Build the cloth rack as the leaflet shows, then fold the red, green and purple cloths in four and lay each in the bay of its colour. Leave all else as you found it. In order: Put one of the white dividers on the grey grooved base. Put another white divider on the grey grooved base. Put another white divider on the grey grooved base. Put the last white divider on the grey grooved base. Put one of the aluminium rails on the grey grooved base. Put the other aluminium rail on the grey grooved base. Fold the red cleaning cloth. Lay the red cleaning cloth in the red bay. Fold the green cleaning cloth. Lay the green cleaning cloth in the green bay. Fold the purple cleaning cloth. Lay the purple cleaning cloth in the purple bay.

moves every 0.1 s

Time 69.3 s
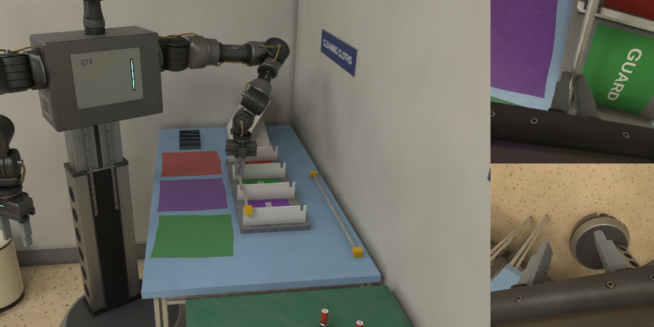C524 R357674509500600500409499542060e304576501 L497696656492600499599508512009e528593702

L500505499
L500505500
L500505500
L500505500
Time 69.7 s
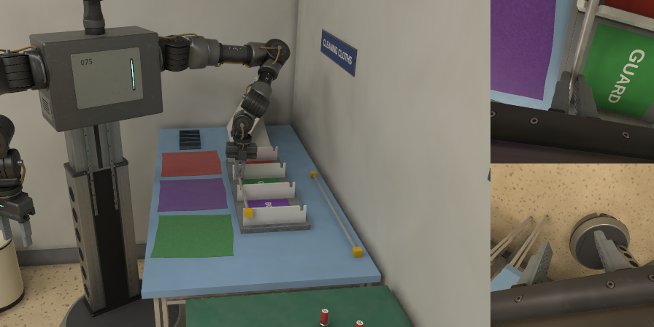C524 R357674509500600500409499542060e304576501 L497698655492600499599508512009e528594701

L500505500
L500505500
L500505500
L499505500
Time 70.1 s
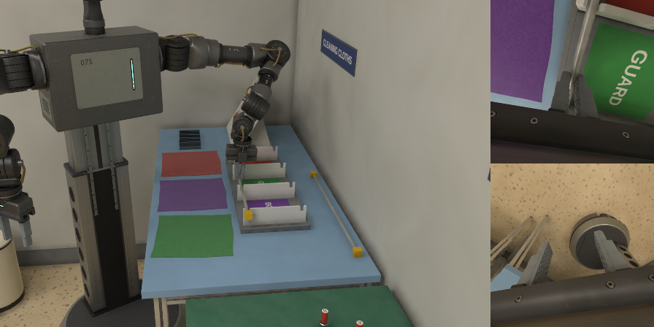C524 R357674509500600500409500542060e304576501 L497700655492600499599508512009e529595700

L500499500
hold
L500500500
hold
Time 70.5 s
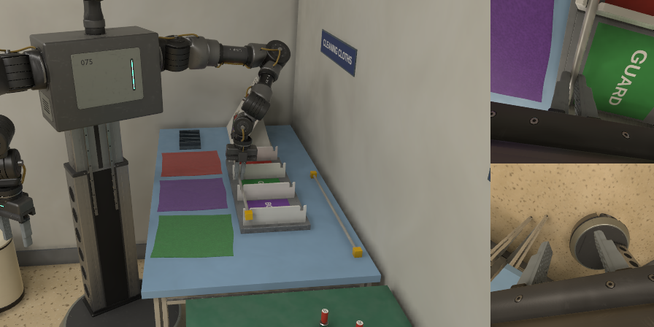C524 R357674509499600500409499542060e304576501 L497700655492600499599509512009e529595700

hold
hold
L500500500500500500540
L500500500500500500540
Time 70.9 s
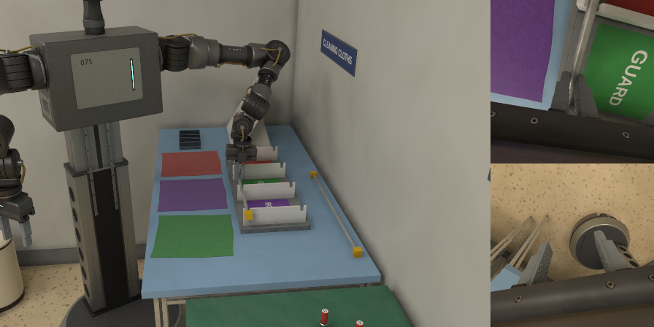C524 R357674509500600500409499542060e304576501 L497700655492600499599508512009e529595700

L500500500500500500540
L499500500500500500531
hold
hold
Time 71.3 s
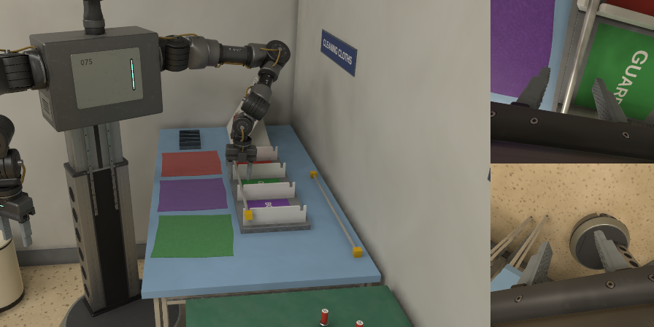C524 R357674509500600500409499542060e304576501 L496700655492600499599508512060e529595700

L501493500
L502481501
L511470502499503499500
L525464503499508499500
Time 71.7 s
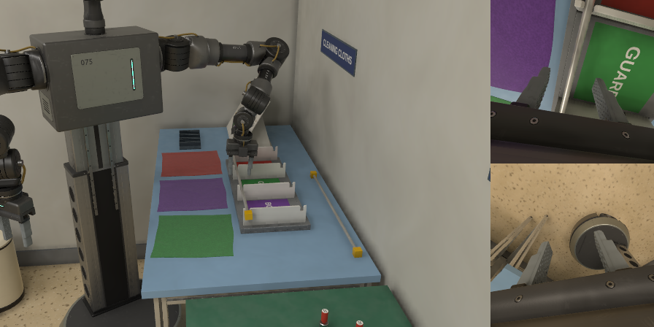C524 R357675509499600500409499542060e304576501 L498693655492600498599508511060e527592704

L536469503499519498500
L539482503499533497500
L538492501499543496500
L536497501499547496500
